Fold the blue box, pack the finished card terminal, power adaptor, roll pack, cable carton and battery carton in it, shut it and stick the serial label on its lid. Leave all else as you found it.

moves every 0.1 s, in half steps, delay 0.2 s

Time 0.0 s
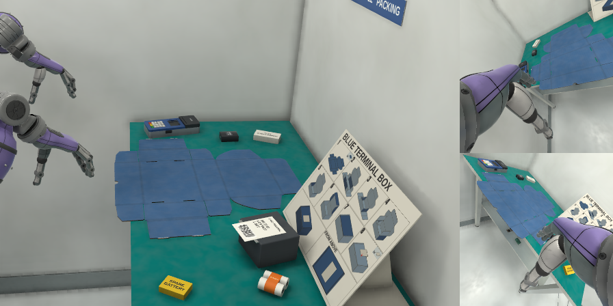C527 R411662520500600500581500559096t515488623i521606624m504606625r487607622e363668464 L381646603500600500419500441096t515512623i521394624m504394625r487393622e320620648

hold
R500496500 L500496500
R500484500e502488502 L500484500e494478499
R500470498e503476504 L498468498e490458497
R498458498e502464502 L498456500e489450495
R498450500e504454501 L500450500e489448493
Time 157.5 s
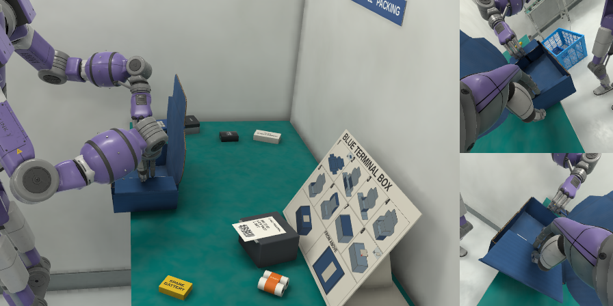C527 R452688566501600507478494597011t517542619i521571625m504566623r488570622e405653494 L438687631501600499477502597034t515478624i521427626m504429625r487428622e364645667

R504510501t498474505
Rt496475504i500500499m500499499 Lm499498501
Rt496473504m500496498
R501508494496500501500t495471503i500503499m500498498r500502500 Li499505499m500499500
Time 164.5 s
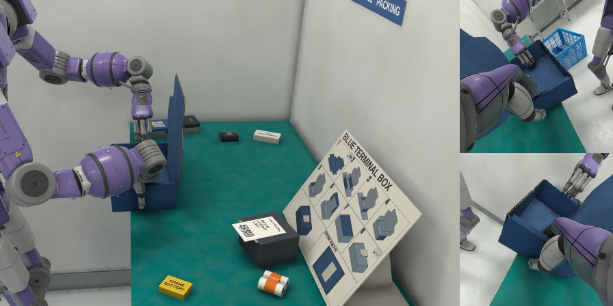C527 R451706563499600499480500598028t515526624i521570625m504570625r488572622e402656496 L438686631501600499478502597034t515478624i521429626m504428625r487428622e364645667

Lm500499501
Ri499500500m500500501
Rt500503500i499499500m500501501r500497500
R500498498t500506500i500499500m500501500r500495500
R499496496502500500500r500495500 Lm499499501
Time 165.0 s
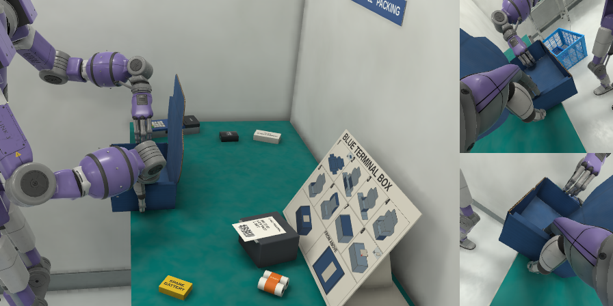C527 R451706563500600499480501598031t515524624i521570626m504571626r488570622e402656496 L439686631501600499478502597034t515478624i521429626m504429625r487428622e364645667

Rt500505500r500500499
R499498496t500504500
Rt500504500 Lm500498501
Rt500504500
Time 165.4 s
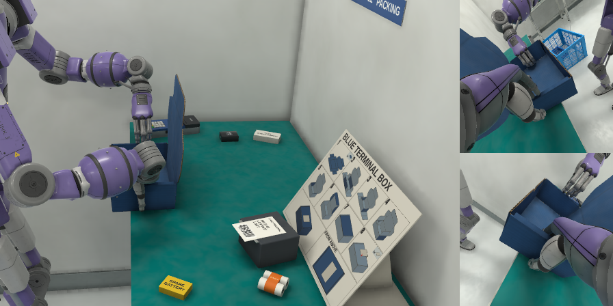C527 R451705562500600500479500598024t515531625i521570626m504571625r487569621e402656495 L438686631501600499478502597034t515478624i521429626m504429625r487428622e364645667

Rt500504500r500500501
Rt500504500r500501500
Rt500504500
Rt500504500
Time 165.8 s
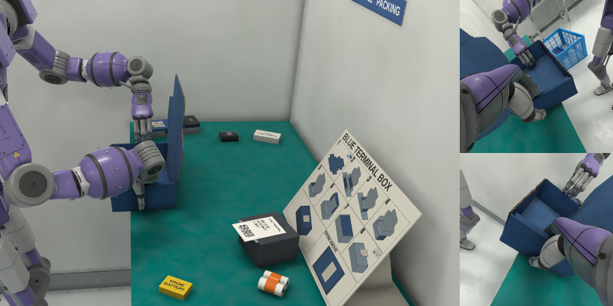C527 R451705562500600500480500598020t515536625i521570626m504571625r487570622e401656495 L439686631501600499478502597034t515478624i521429626m504429626r487428622e364645667

Rt501512495i500490498m500496499r500498500
Rt503526488i499481495m500492498r500497499
Rt505538478i499474491m500488496r501495499
R501500504t505533481i499480492r501495499
Rt504528483i499479491m500493497 Lm500500499
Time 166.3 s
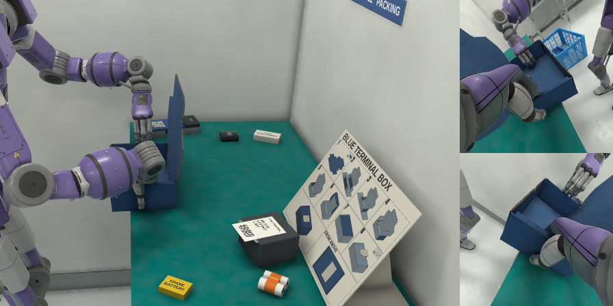C527 R451706561500600500480500598005t516544622i521563625m504566624r487568621e401656494 L439686631501600499477502597034t515478624i521429626m504429626r487428622e364645667

R500500498t504528484i499478491m500492497r500497500 Lm500501499
R501498496r500497499
R501500492r500496499
R501500492
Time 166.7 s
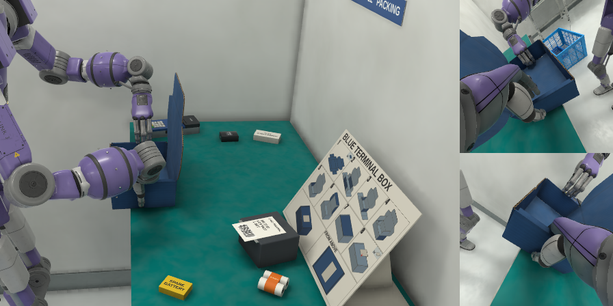C527 R451705562500600500480500598003t515546621i521564625m504565623r488565621e401656494 L439687631501600499477502597034t515478624i521429626m504428625r487428622e364645667

hold
hold
hold
R500498502t502516492i499487496m500495499r500498500
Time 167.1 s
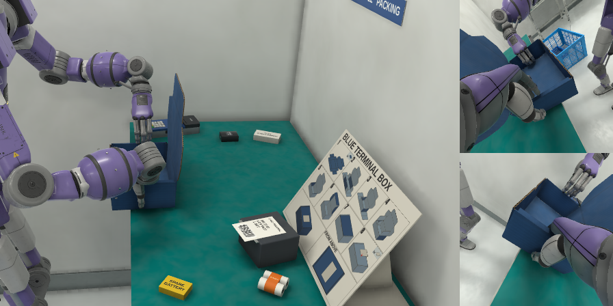C527 R451705561500600500480500598003t515546621i521564625m504564623r488565621e401655494 L439687631501600499477502597034t515478624i521429626m504428625r487428622e364645667

R499496506t500502500i500499500m500499500r500499500
R499494508t500499500i500501500m500501500r500501500
R499494506t500499500i500502500m500502500r500502500
R499494504t500499499m500503499r500503500
Rt500499500i500502500m500503500r500503500
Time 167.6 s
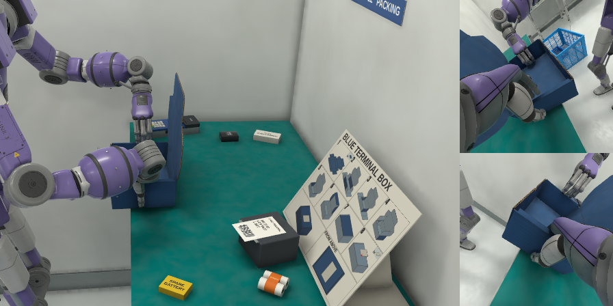C527 R451704562500600500480500598008t515543622i521566625m504566624r488566621e402655494 L439687631501600499477502597034t515478624i521429626m504428625r487428622e364645667

R500498500t500486501i500508500m500509501r500508500
Rt500480501i500509500
Rt500478501i500509500m500507501r500505500
Rt500487500i500505499r500500501
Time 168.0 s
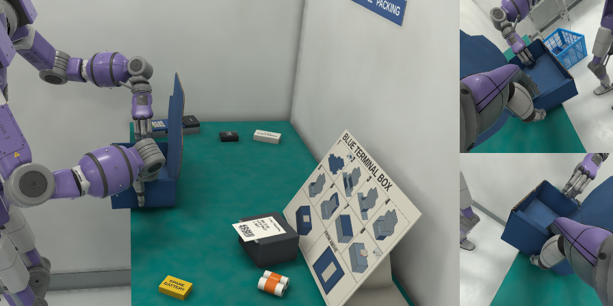C527 R451704562500600500480500598028t515531623i521574625m503574625r488573621e402655494 L439687631501600499478502597035t515478624i521429626m504427626r487428622e364645667

Rt500497501i500501500r500499500 Lm500502500
Rt500503500i500497500m501501500
Ri500495500 Li501500499m500503499
Rt500502500i500494500
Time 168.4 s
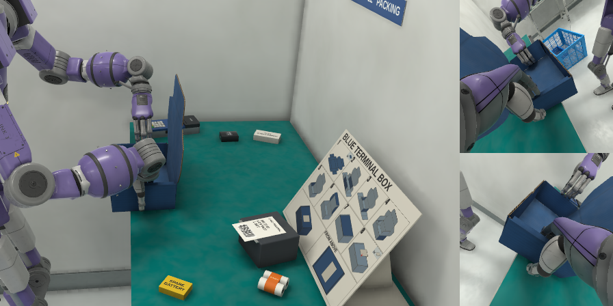C527 R451704562500600500479500598042t515520624i521578625m504577625r488575621e402655494 L439686631501600499478502597035t515478624i521428626m504427626r487428622e364645667

R500498500i500495500m500498500r499498500
R500490502i500495500m500497500
R502482502i500495500m500496500r500499500 Lm501503499
R502480500m500496500r500499500 Lm501503499
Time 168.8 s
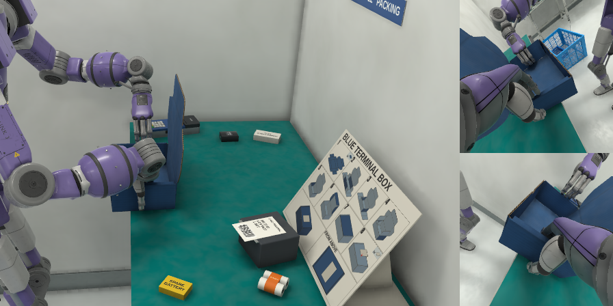C527 R451702562500600500480500598037t515522624i521573625m504576625r487573621e402655494 L439687631501600499478502597034t515478624i522429625m504428625r487428622e364645667

R500486500m500496500
R500492500
Li499500501
R500500500
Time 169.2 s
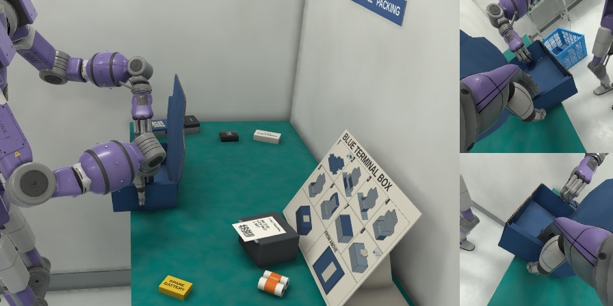C527 R451700562500600500480500598034t515522624i521571626m504572625r487572621e403655494 L439687631501600499478502597034t515478624i522429625m505428625r487428622e364645667

Ri499498499 Lm499503500
Rt500504500i500498500m500496500r500496500
R501500496i500499500m500495500
Rt500504500m499500500r500496500
R501500496t500504500i500500499m500501500r500495500 Lm500503499
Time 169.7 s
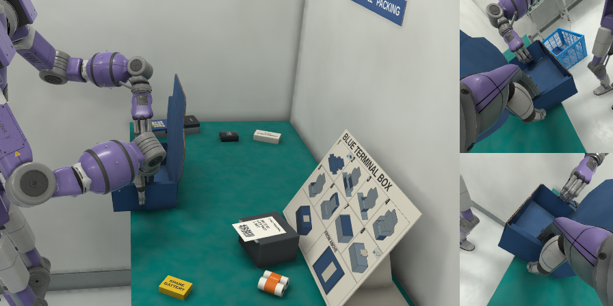C527 R451700562500600500480500598031t515525624i521570626m504570626r487570621e403655494 L438687631501600499478502597034t515478624i521428626m504428626r487428622e364645667

Ri500501500r501500500
Rt500504500
R500502500t500503500
R500506500t500503500r500499500
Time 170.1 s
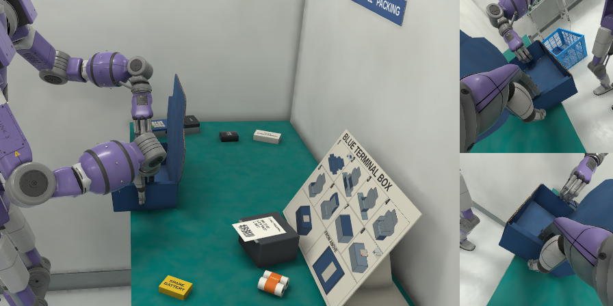C527 R451700562500600500479500598027t515529624i521571626m504571626r488570622e403654493 L439687631501600499478502597034t515478624i521428626m504428626r487428622e364645667

R500510498t500503500r500499500
R500512498t500503500
R500512498
R500510498t499503500
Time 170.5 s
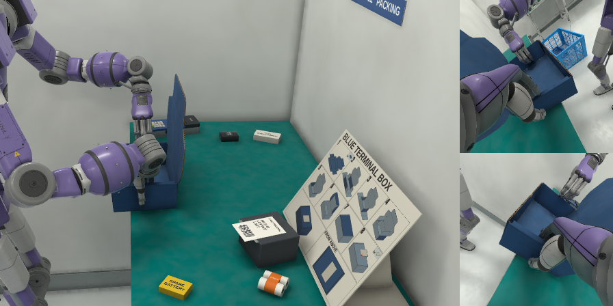C527 R451701561500600500479500598024t516532624i521571626m504572626r488570622e402655494 L439687631501600499478502597034t515478624i521428626m504428626r487428622e364645667

R500512498
R498512500t500503500
R498510500t500503500
Rt500503500
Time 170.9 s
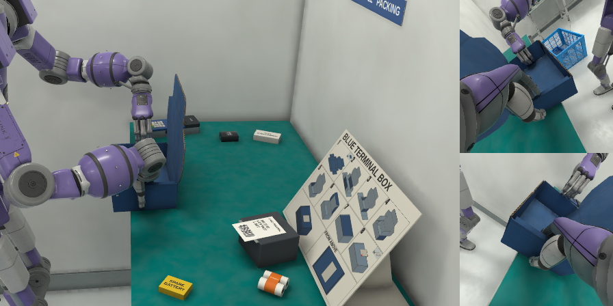C527 R451704561500600500479500598021t515535624i521571626m504572626r488570622e402655494 L439687631501600499478502597034t515478624i521428626m504428626r487428622e364645667

R500502500t500503500 Lm501504498
Rt500503500
Rt500503500
Rt502508497i500492500m500490500r500496500 Lm500504499
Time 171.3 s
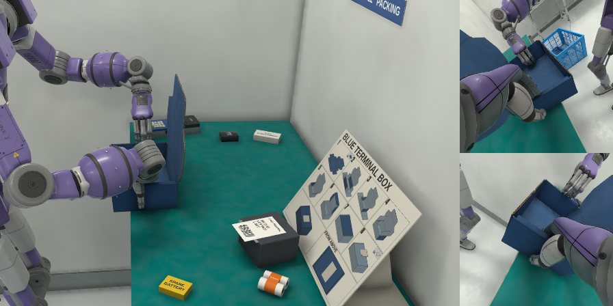C527 R451704561500600500479500598017t515539624i521571626m504572626r488570622e402655494 L439687631501600499478502597034t515478624i521428626m505429625r487428622e364645667

Rt503515494i500487498m500486496r499490500
Rt503520491i500487498m500485495
Rt503520490i500485495m500484492
Rt503521489i500484494m500485492 Lm499501500
Rt503523489i500484494m500485492 Lm499500500
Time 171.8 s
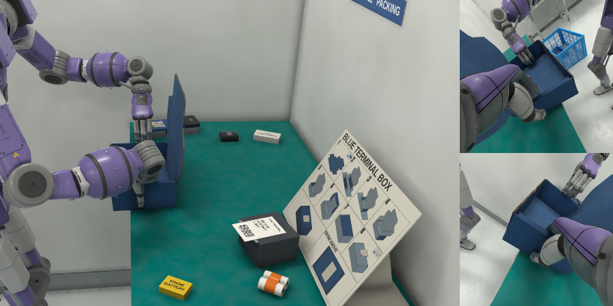C527 R451705561500600500479500598004t516544622i522563625m504563624r487564623e402655494 L439687631501600499478502597033t515478624i521428626m504431624r487428622e364645667

Rt503526487i499484494m501485492
Lm500499500
hold
Lm500499501
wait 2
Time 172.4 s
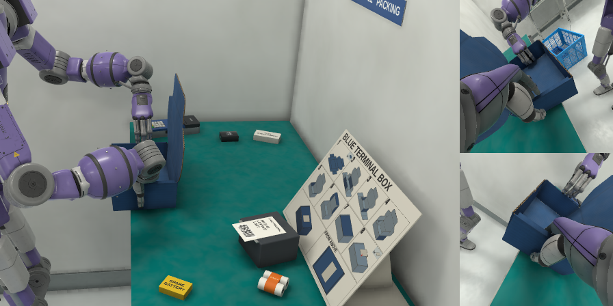C527 R451705561500600500479500598003t516543623i523561625m503562624r487563623e402655494 L439687631501600499477501597034t515478624i521428626m504429625r487428622e364645667

R500502500508500503500 Lm500499500
R500506500515500504500
R500508498519502504500
R500506498519502504500
R499510496517500504500
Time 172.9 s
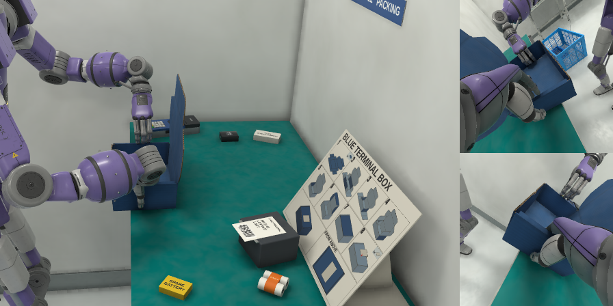C527 R451705561498600509480491597003t516544623i523562625m503562624r487562622e400656493 L439687631501600499477502597034t515478624i521428626m504428625r487428622e364645667

R499512496517500504500
R499516496512500502500
R500518498506500501500t498506498
R498518498t499509497
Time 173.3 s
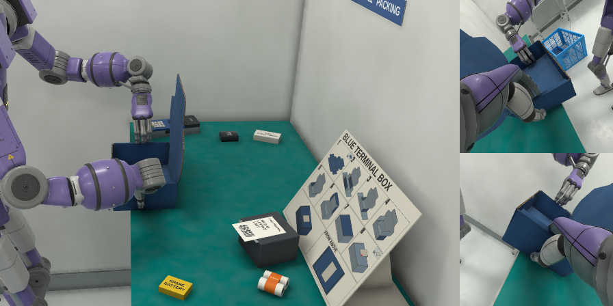C527 R451706561496598521480479596003t516544623i524562625m503562624r487563623e399656493 L438686631501600499477502597034t515478624i521428626m504428625r487428622e364645667

R498520498t499512496 Lm501501500
R499518496500500502500t500518493r500497500 Li501501499
Rt501523491r500496500
Rr500495500
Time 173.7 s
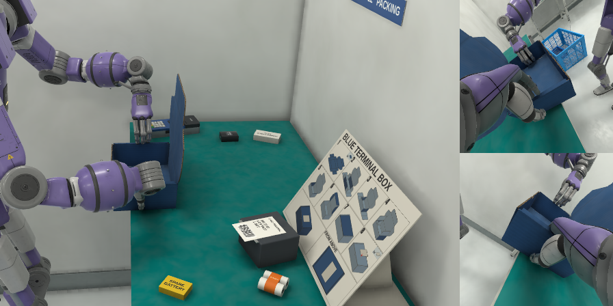C527 R451706562495597522480478595004t516541624i523560624m503560623r487561622e399657494 L438687631501600499477502597034t515478624i521428626m504428625r487428622e364645667

hold
Rt501517493i498490496m501490495r500497499 Li500499501
R500516498t500506498i500496499m500497499r500499499
R500516500t500499500i500501500m500501500r500501500
Rt500499500m500501500r500502500 Lm499501500
R498512500t500498500i500502500m500502500r500503500
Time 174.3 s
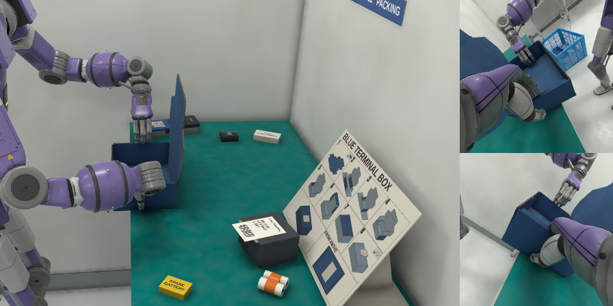C527 R451706562495598522480478595006t516540624i524561624m503561623r486561623e399657494 L438687631501600499477502597034t515478624i522428626m505429625r487428622e364645667

R498500502494500499500t500498500i500502500m500502500r500503500
R499492506488500498500t500493500i500506501m500506501r501507499
R499484506483500496500t500484500i500512501m501512502r501509499 L500500500m500499500
R497482504481500496500t500483499i499513500m501514501r501507499
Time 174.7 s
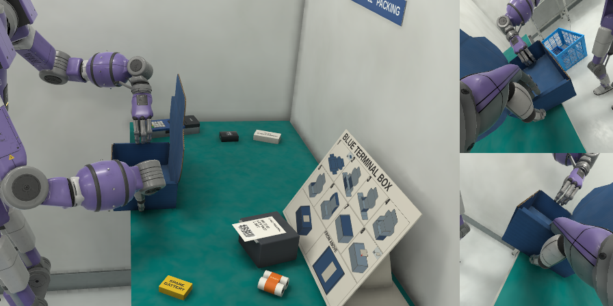C527 R451706562496598517480483596014t515536624i524564625m503564623r486565623e399657494 L439687631501600499478501597034t515478624i522428626m504429625r487428622e364645667

R496488503t500489500i498511500m501512501
R500496502t500497500i497503500m501502501r501500499
R500500500500500500500t500502500i498497500m500496500r501498499
Ri499494500m500493500
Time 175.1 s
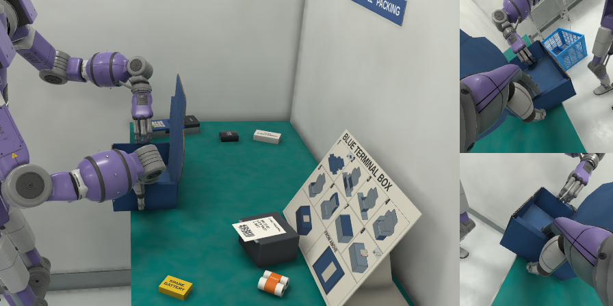C527 R451704563498600509480491597043t515521624i522578625m504579625r487573622e401656494 L439687631501600499477502597034t515478624i522428626m504428625r487428622e364645667

Ri500494500m500494500r500498500
Rr500497500
Ri500497500m500497500r500498500
Rr500499500
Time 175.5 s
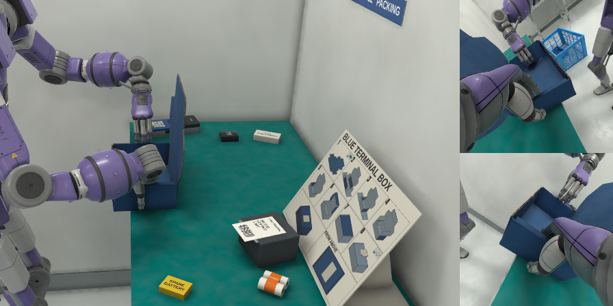C527 R451703563498600509480491597034t516523624i521572625m504572626r488571622e401656494 L439687631501600499477502597034t515478624i522428626m504428625r487428622e364645667

Ri500498500m500498500r500501500
R501504496504500501500
R503506492510500503500 Lm501501500
R502506488517500504500
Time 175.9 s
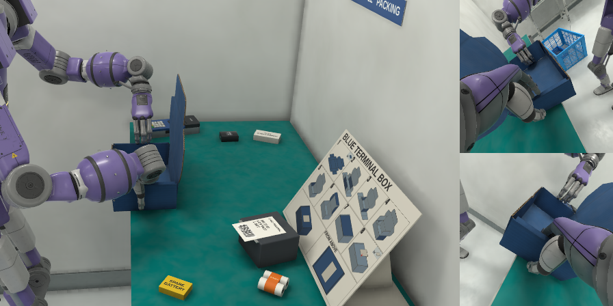C527 R451704563498599510480490597032t516523624i521571625m504570626r488571622e400656494 L439687631501600499477502597035t515478624i522428626m504428625r487428622e364645667

R502506486519500504500
R502510488512500502500m500499499
R501512492
R499512496
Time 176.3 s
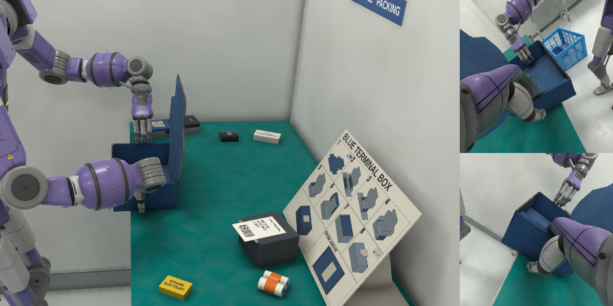C527 R451705560495598521480478595032t516523624i521570625m504570626r488571622e399656492 L439687631501600499477502597034t515478624i522428626m504428626r487428622e364645667

R500514498500500500500i501498500
R502514498
Rt499500501 Lm500502499
R499512496 Lm499502499
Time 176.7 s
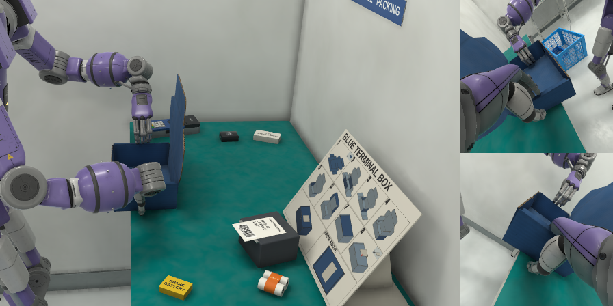C527 R451706560495597522480478595032t516523624i522570626m504570625r488571622e399656493 L438687631501600499477502597035t515478624i522428626m504428626r487428622e364645667

hold
Rt499501500i499500500m500499500r500499500
Rt501517500i499495500m500495501r500498500 Li499501499
Rt500519499i498492499m500492501
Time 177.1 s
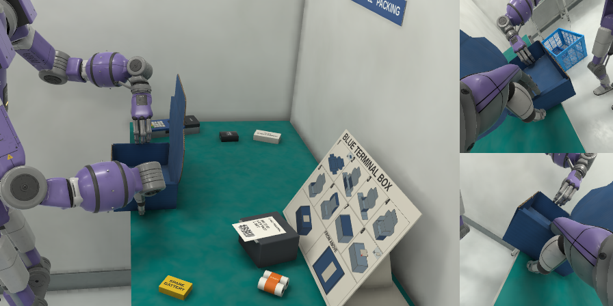C527 R451706560496598521480478596031t516524624i522570626m504570625r488571622e399656493 L438687631501600499478502597035t515478624i521428626m504428625r487428622e364645667

Rt500517499i499489498m500490500
Rt500508499i499490498m500492499 Lm500503499
Rt500505499i500494498m500497498
Ri501500500m500503498
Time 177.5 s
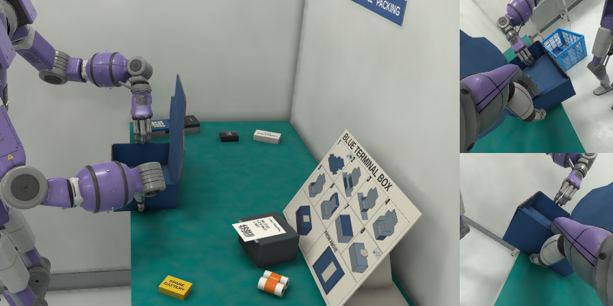C527 R451706561495598521480478596007t516540624i520563625m504562626r488569622e399656493 L438687631501600498478502597034t515478624i521429625m504428625r487428622e364645667

Ri502505501m500508499
Ri503509501m500508498 Lm501504500
Ri502510501m500508499 Li501499501
Rm500501501
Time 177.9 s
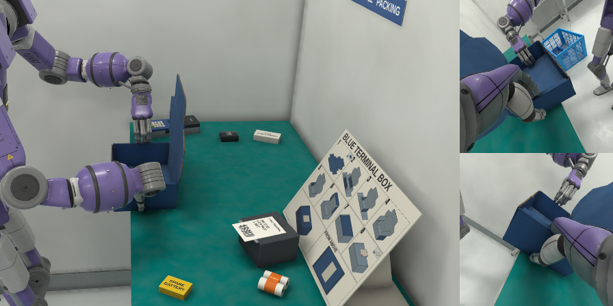C527 R451706560495598521480479596012t516541624i522568626m504569624r488569622e399656493 L438687631501600499478502597034t515478624i521429625m504428625r487428622e364645667

Ri499501500m500498502
hold
Rt499498500i498500499m500499500
Rt499492502i499490500m500489499r500491499 Lm500504499
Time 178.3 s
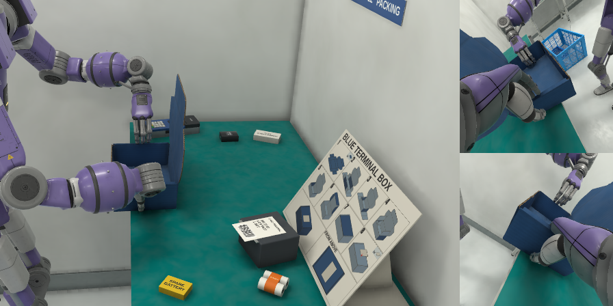C527 R451707560495598521480478596015t516542624i522574626m504570626r488570622e399656493 L438687631501600499478502597034t515478624i521428626m505428626r487428622e364645667

Rt498489502i499491500m500490500
Rt499492502r500493500
Rt499495501m500497500r500498500 Lm499504498
Ri500497500
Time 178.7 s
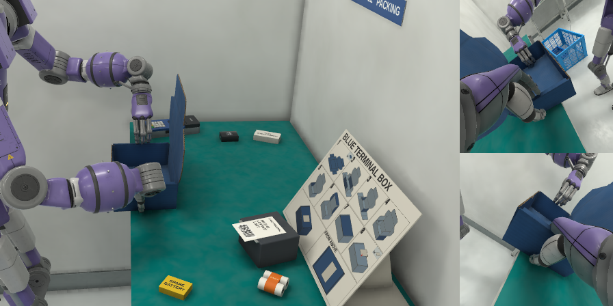C527 R451707561495598521480478595011t515538625i521566626m504562626r488563622e399656493 L438687631501600498478502597035t515478624i521428626m504428626r487428622e364645667

Rt499496501i500496500
Rt500497502i499495500m500498500
Rt500498502r500499500 Li499501499
Rt500498501i500496500m500497499 Lm500506498
Rt499496500
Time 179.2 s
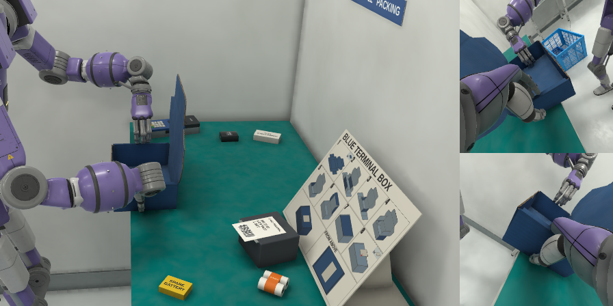C527 R451706561495598521480478596008t516539626i520563626m504562626r488563622e399656493 L438687631501600498478502597035t515478624i521428626m504427625r487428622e364645667

Rt499492500
Rt498487500m500497499 Lm501507498
Rt498488500m500497499
Rt499491500 L502492502
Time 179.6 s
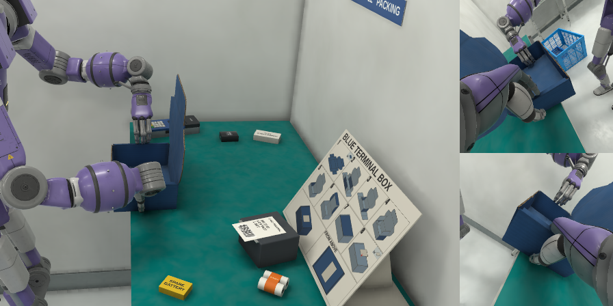C527 R451707561495598521480479596008t515538625i521561626m504560626r488562622e399656493 L438687631501600498478502597034t515478624i521429625m504427625r487428622e364645667

Rt500495501 L502478502
Rt500499501 L500468498m500508498
Ri499498499m500499499 L496466488m500499501
Rt500497501 L496474488m500496502
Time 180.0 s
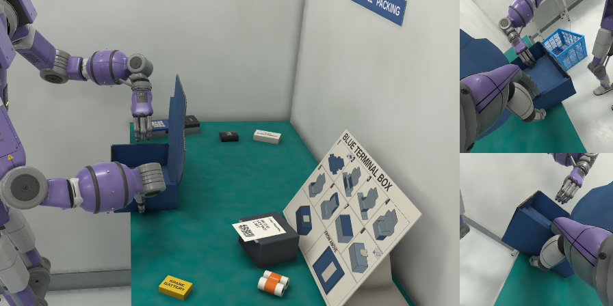C527 R452707560495598522480478595009t515536624i521560626m504559625r488562622e399656493 L438682630501600499477501597031t515478624i521429625m504434623r487428622e364644668

Rt500496501 Lm500495502
Rt500495502i500499500 L500498498
hold
hold
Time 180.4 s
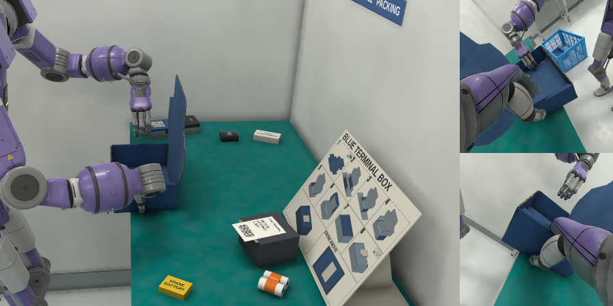C527 R452707560495598522480478595008t515537624i520559626m504560625r488562622e399656493 L438679629501600499477501597033t515478624i521429625m504429626r487428622e364643668

Rt499495501m500498499 Le501488510
Le501472524
Le502462532
Le504458532
Le506458529
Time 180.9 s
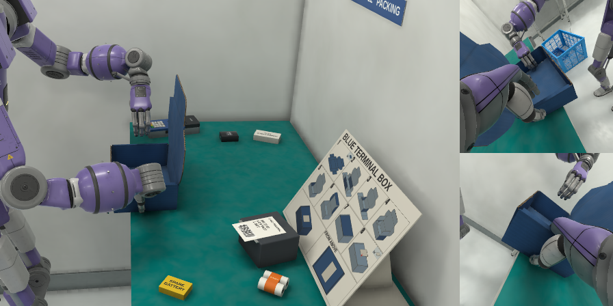C527 R452707560495598522480478595008t515537624i520559626m503559625r488562622e399656493 L438679629501600499478501597034t515478624i521429625m504429626r487428622e365638673

Lt500502501i500497501m500497500r500498500e506458527
Rt499494502 L491496489498490500500t500508501i500492501m500492500r500492500
L480488474496480499500t500513500i500487500m500487499r500487500
L473488465496474499500t500517500i500484500m500484500r500485500
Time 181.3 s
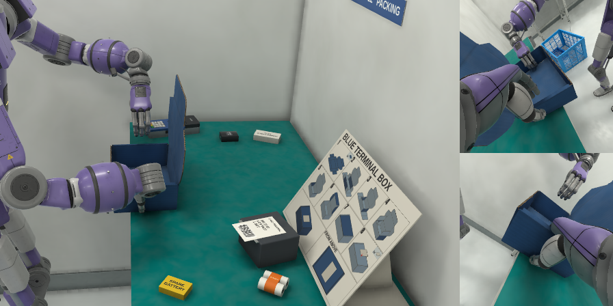C527 R451707560495598522480478595008t515537624i520559626m503559625r488562622e399656493 L438679629501600499476501597036t515479624i521428625m504428626r487427622e365630678

L473492463496472499500t500518500i500482500m500482500r500483500
Rt499494501 L474494459496474497500t500518500i500483500m500482500r500482500
L476494455496474497500t500517498i500486499m500483499r500483500
L478494453496474499500i500491499r500488499e478500503
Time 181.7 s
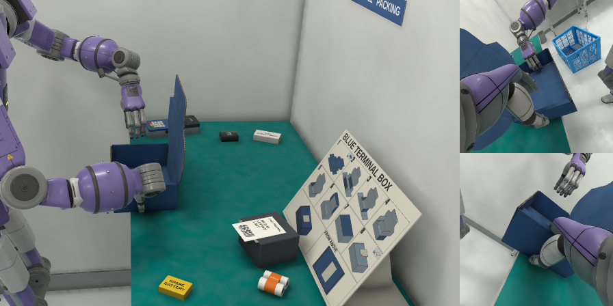C527 R451707560495598522480478595008t515537625i520559626m503559625r488562622e399656493 L432677621503600497458504591076t515498625i521407626m504408626r487408622e357630680

L480496452494474499500i500494499m500494500
L480498452494474499500
Rt498494501 L481498450496474499500
L485500448496474499500
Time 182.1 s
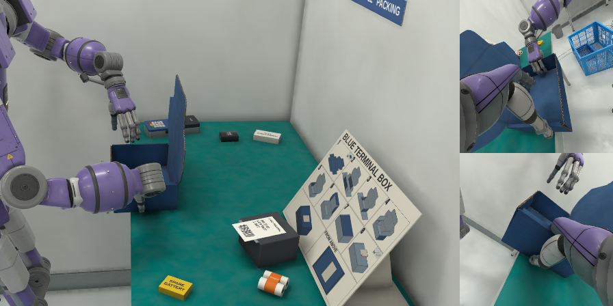C527 R451707560495598522480478595008t515537625i520559626m503559625r488562622e399656493 L427676611506600494441508580096t515512623i521395624m504394625r487393621e353631680

L489502447496474497500
Ri501500500 L489502449498474498500
Rt498493501i501500500 L487502445498472498500
Ri500500501 L490502443498472498500
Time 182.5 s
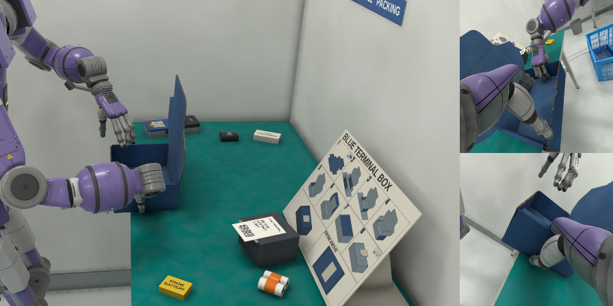C527 R451707560495598522480478595008t515536624i520559626m503559625r488562622e399656493 L423676598509599492425512565096t515512623i521396625m504394625r487393621e351641672

Ri499500500 L496504442500474498500
L498506440500474498500
L498506438500472498500
L500506437500472498500
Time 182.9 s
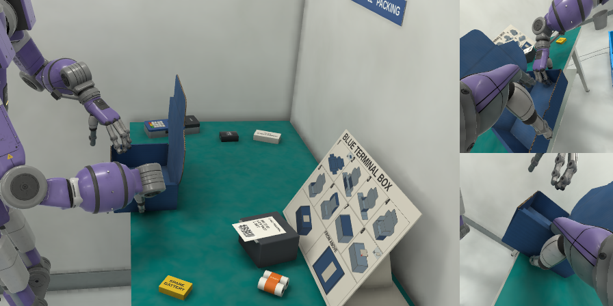C527 R451707560495598522480478595009t515536624i520560626m503559625r488562622e399656493 L422677587511599493414513550096t515512623i521396625m504394625r487393621e351655657

L504508435500474498500
L509510432500476498500
L513510430500480498500
Rt498494502 L514520438500488498500
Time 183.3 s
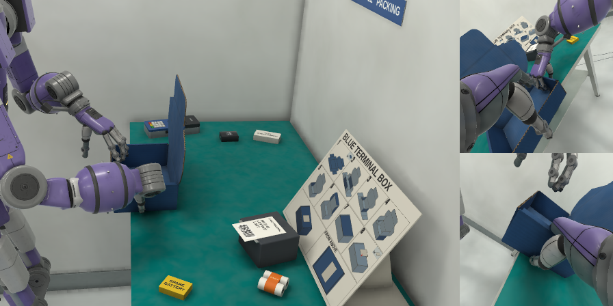C527 R451707560495598522480478595009t515536624i520560626m503559625r488562622e399656493 L422678573514599494406515531096t515512623i521396625m504394625r487393621e351665636

L516532452500496500500
L512526472
Rm501498499 L507512489
hold
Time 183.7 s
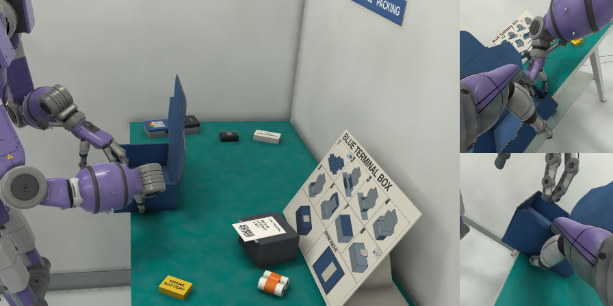C527 R451707560495598522480478595008t515536625i520560626m503559625r488562622e399656493 L425683561514599496404515523096t515512623i521396625m504394625r487393621e352667624

hold
Rt498493501
L500506500e503500508
L502514500
